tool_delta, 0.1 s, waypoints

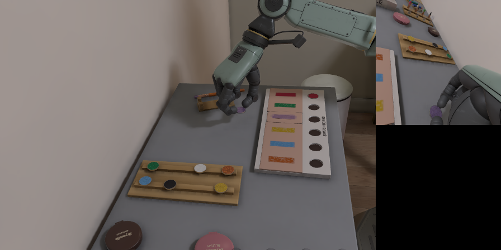R 71 509 763, -1 100 0, -84 -1 -54, 8, tips 23 36 129, 24 74 131, 8 52 79, -13 49 71. Base. Camera 548, -6 58 81, 99 11 0

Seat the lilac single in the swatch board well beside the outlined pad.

R521477501501501497492t500504498i500496499m500501498r500501499 B500500500
